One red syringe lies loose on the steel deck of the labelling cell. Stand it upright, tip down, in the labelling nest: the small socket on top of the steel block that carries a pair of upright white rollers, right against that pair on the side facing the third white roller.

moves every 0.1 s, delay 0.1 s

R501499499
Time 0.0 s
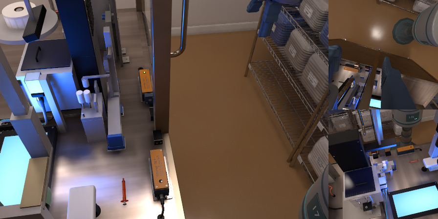C547 R571620424500600499515500401090e631539353

R499500497
R494501493500501500500
R486504486500503500500
R477507479500504500500
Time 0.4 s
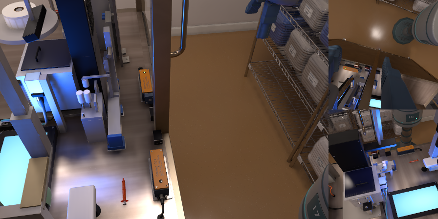C547 R568621422500600499513499401090e630539353

R468511472500506500500
R459514465500509501495
R453516460500512501500
R451517457500513501489
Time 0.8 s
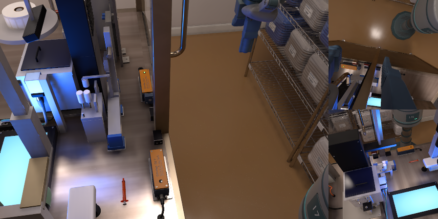C547 R552627408500600500501500400085e624540352

R450519457500515501500
R450519458500517501491
R450520458500519501500
R450520458500520502490
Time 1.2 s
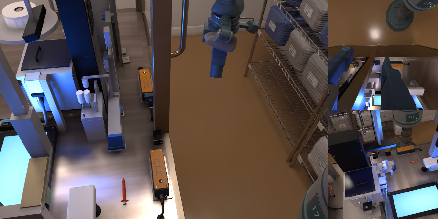C547 R531635391501600500478501403070e612543351

R451521459499521502500
R452522460499522502489
R453524461498523502500
R453525461498524502489
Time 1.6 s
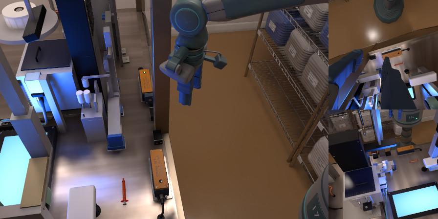C547 R511645375500600499449500414050e597550349

R454527462498525503500
R455529463498526503492
R457531464498527503500
R458533466498528504500
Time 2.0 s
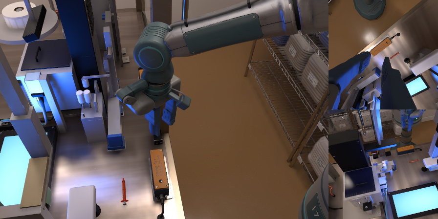C547 R492657360498600497422497438033e582560345

R460537468499528505500
R463540470499527505500
R466546473499526505500
R469551477499525505500
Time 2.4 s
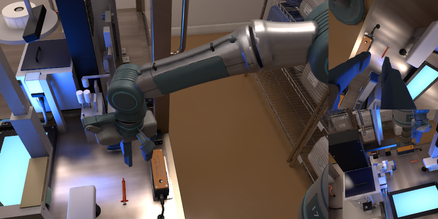C547 R476674347493600498404492472033e569573341

R475556482499520504500
R481559487499513504500
R489556492500507503500
R495548496
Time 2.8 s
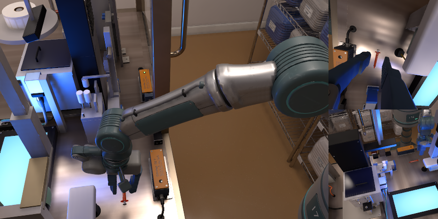C547 R468698341489599499401489492033e559588338

R499535499
R500523500
R501511500
hold
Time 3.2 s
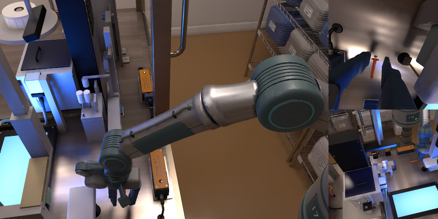C547 R467709341488599500401488493033e556594338

hold
R501498500
hold
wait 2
R502497499
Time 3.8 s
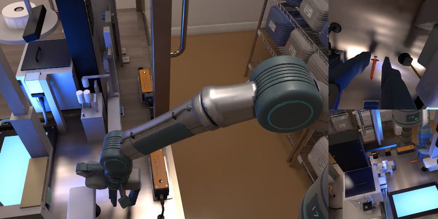C547 R467709341488599500401488493033e556594338

hold
hold
R502499500
hold
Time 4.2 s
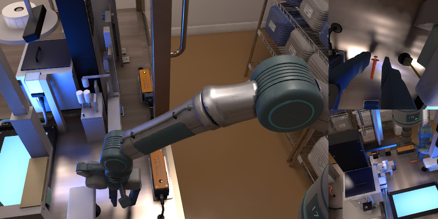C547 R467709341488599500401488493033e556594338

hold
R501500499
R502503499
R502504500499499500500
R502504500
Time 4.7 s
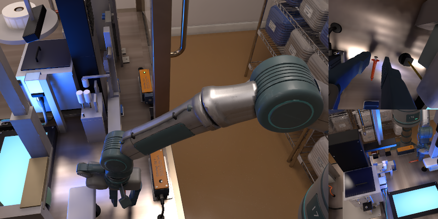C547 R468710341488599500401488493033e556594338

R502504500
R503504500
R503504500
R502504500
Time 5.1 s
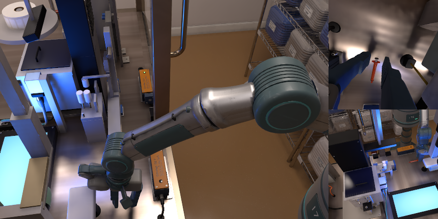C547 R468712341488599499401488492033e555595338

R502504500
R502504500
R502503499
R501503499
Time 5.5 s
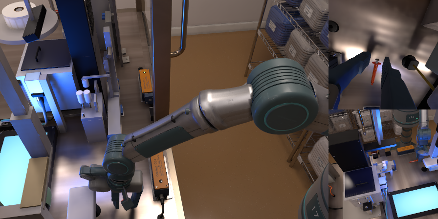C547 R468714341488599499401488492033e555596338

R501503499
R501504500
R501504500
R501504500
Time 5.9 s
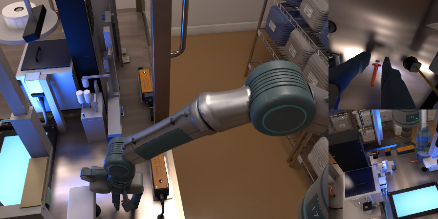C547 R468716341488599499401488492033e554597338

R501498499
hold
hold
R502499500
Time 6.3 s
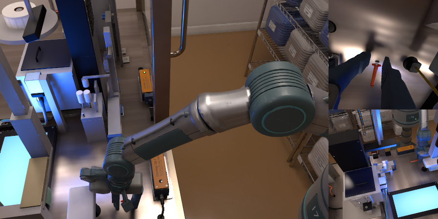C547 R468716341488599499401488492033e554597338

hold
hold
R501499500500500500494
R502499500500500500487
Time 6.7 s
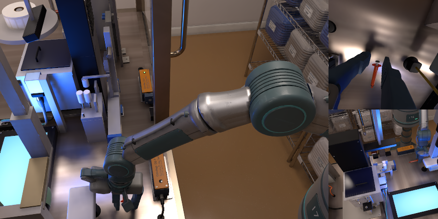C547 R468716341488599499401488492033e554597338

hold
R502498499500500500490
R501498499500500500490
R501498499500500501490
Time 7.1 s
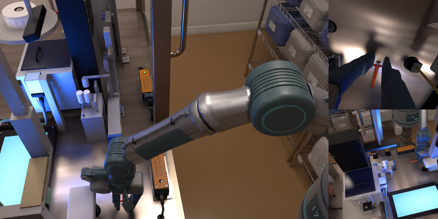C547 R469716341488599498401488492022e554597338

hold
hold
R502493500
R502485500
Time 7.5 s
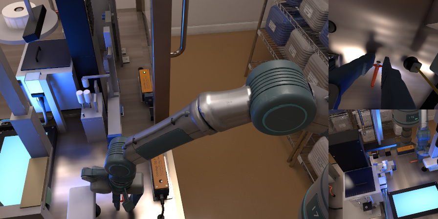C547 R469716341488599498401487492022e555596338

R502472501
R503462503501498499500
R505450508504493499500
R507443513507487499500
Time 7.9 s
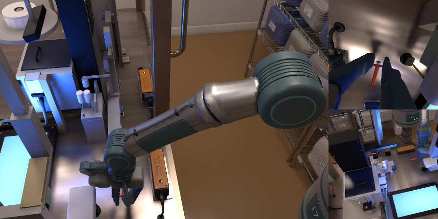C547 R469704342488599499401488490022e559588339

R508443517511480498500
R508449520514474497500
R506457521516471495500
R505463521517470494500
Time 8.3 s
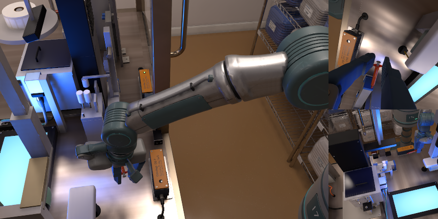C547 R472683350488599511409494459022e566577338

R504467521518470494500
R503470521518470493500
R503472521518470492500
R502475521519470491500
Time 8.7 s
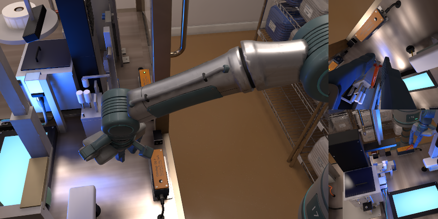C547 R473670359488595530434515426022e569572336

R501476521519471490500
R500477521519472489500
R499479522519473488500
R499480522520473487500
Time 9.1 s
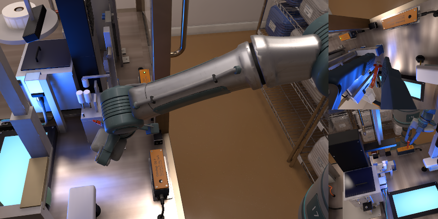C547 R473661368485586548473543414022e571570335

R498480521520474486500
R497480521521474486500
R496481521521475485500
R495482521521476484500
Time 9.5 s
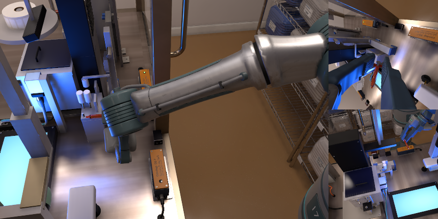C547 R471653377480574564515567428022e572569334

R494483521522478484500
R493484522523479483500
R492485522523479482500
R491485522524480482500
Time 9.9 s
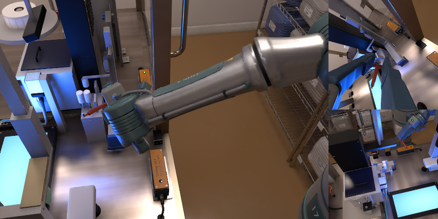C547 R468647386473557577551577461022e572570335

R490485523524481482500
R488486523525483481500
R486487524525484481500
R484488523526485481500
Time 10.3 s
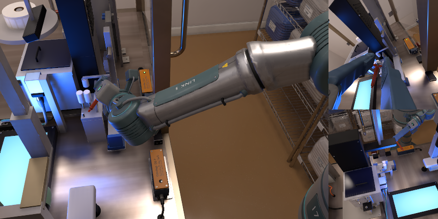C547 R463642396465538585576565503022e569573337

R482488524526486481500
R479490525527488481500
R474492526526489481500
R471495526525490483500
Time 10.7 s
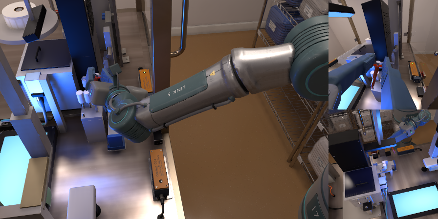C547 R454638406456517588587534537022e564580342

R469497524520493487500
R471500520515495491500
R477501513508497495500
R485501507
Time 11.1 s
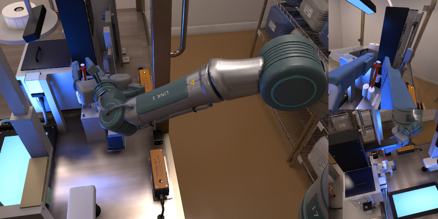C547 R441638416450503587587506550022e557593347

R494499503501499501500
R499498500
hold
hold
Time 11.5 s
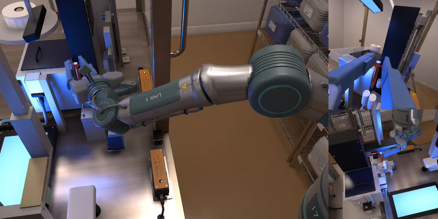C547 R438638418449502586586506551022e556596348

hold
hold
hold
R502498498
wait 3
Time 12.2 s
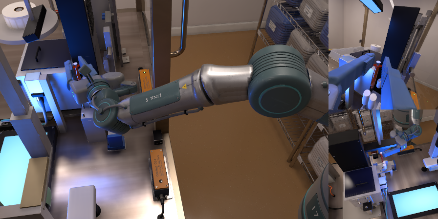C547 R438638417449502586586506551022e556596348

R502500500
R502503500500500499500
R502507502
R502510502500500499500
R502514501501500499500
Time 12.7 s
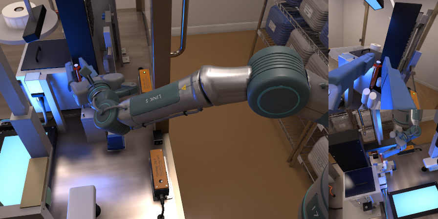C547 R438641418449503586586505551022e556597349

R502517499
R502519498
R501518498
R502516498
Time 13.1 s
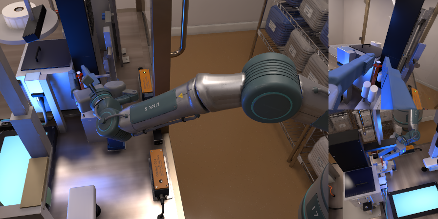C547 R438649418449502586586504551022e554602349

R502514498
R502508499
R502504499500500499500
R502501499
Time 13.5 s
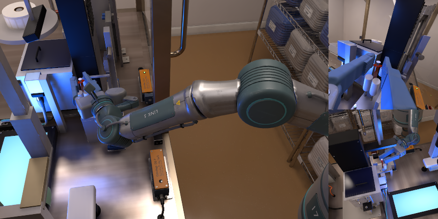C547 R438654418449502586586503551022e553605349

hold
hold
hold
R502499499
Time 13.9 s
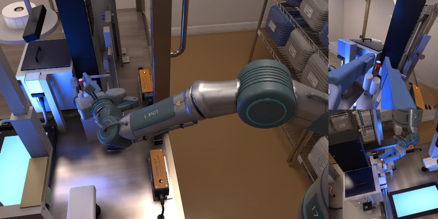C547 R438654418449503586586503551022e553605349

R502500500500501501500
R502502500
R502503499
R502504499
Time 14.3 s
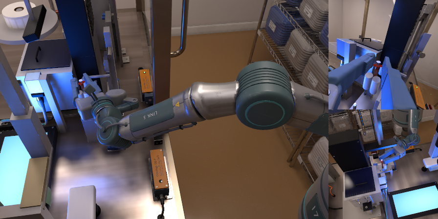C547 R438656418450502587587504550022e552606349

R502504499
R502498499500500500500
hold
R502494499500500500497
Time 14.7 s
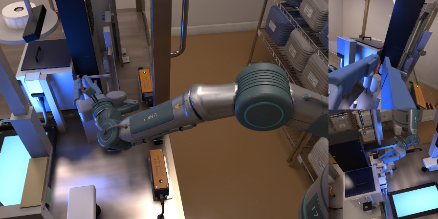C547 R438656418450502587587504550012e552606349

hold
R501498499
hold
hold
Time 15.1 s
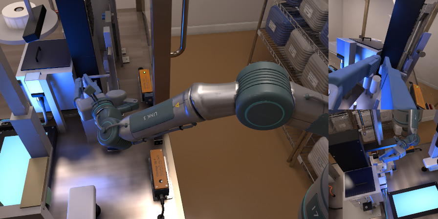C547 R438656418450502587587504550008e552606349

hold
hold
R502498499500500500505
hold
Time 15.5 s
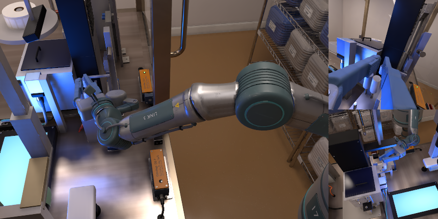C547 R438656418450503587587504550008e552606349

hold
hold
R503495497500500501497
R503491494500500500500
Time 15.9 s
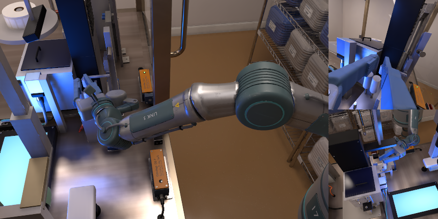C547 R439656418450502587587504550013e552606349

R503484490502499497500
R502480487505499494500
R499478485511497487500
R495479486516496480507
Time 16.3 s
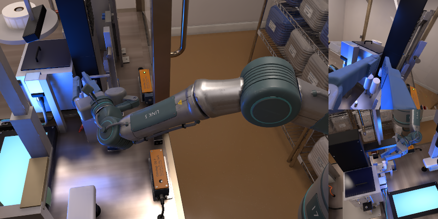C547 R439649413448501586585492552010e554601347

R493481488519495475500
R493483489520495473515
R492485489521495473500
R491486490521495473511
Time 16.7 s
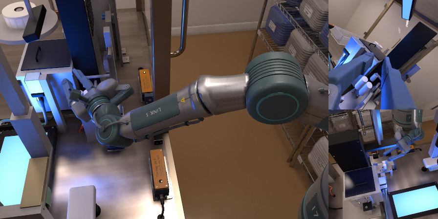C547 R435643409442498582570448549025e555597346

R490487492521494473500
R489487493521494473512
R489489493521494474500
R487490493520495474511
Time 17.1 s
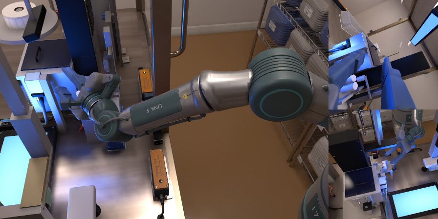C547 R430638406435498576540414532047e556595346

R486491494520495474500
R484491494519495475505
R484493496516495479500
R484493497512496484500
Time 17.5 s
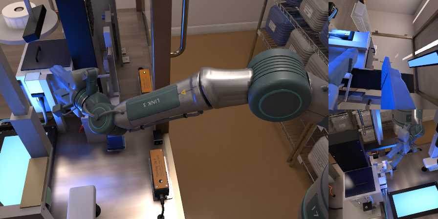C547 R423635404430502572506401509062e555597346

R487495498508497490500
R491497499
R496498499501499499500
hold
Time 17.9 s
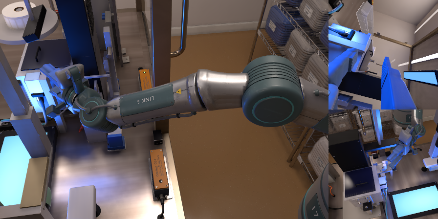C547 R418635404429504570497400502062e554601347

hold
hold
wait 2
R502500499
R502503499e498511500
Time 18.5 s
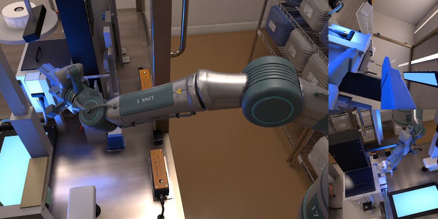C547 R418635404429504570497400502062e554601347

R502509499e498517500
R502515499e498523500
R502519499e498527500
R503523499e497530500
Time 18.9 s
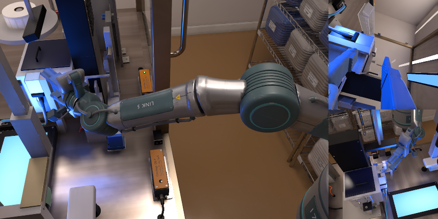C547 R418641404429504570497400502062e554607347

R503527499e497532500
R502526499e497532500
R502525499e497532500
R502522499e497530500
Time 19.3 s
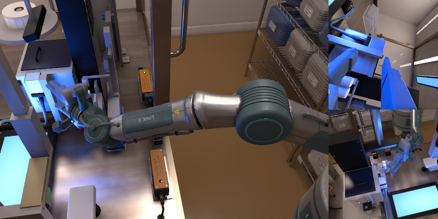C547 R418653404429504570497400502062e553618347

R502521499e498529500
R502520499e498529500
R502521499e498529500
R502521499e498529500
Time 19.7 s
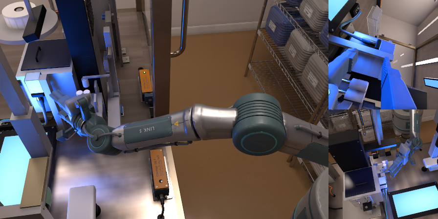C547 R418662404429504570497400502062e553628347

R502523499e497530500
R502522499e498529500
R502522499e498529500
R502521499e498529500
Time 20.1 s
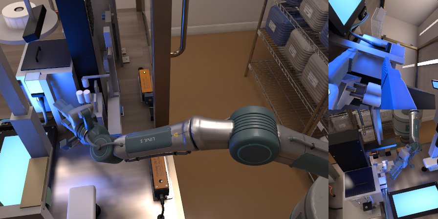C547 R418672404429504570497400502062e553637347

R502521499e498529500
R502522499e498530500
R502522499e498530500
R502521499e498529500
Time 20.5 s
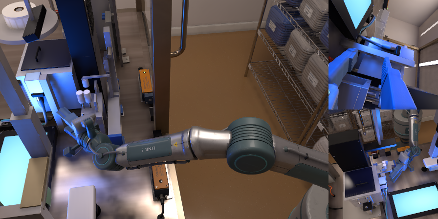C547 R418682404429504570497400502062e553647347

R502516499e499526499
R502509499e499519499
R502503499
hold
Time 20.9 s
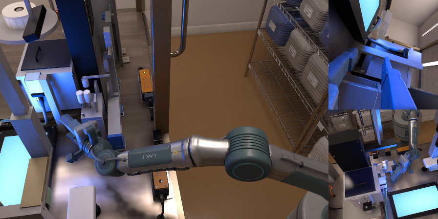C547 R418687404429504570497400502062e554653347

hold
hold
hold
R501500500501501500500
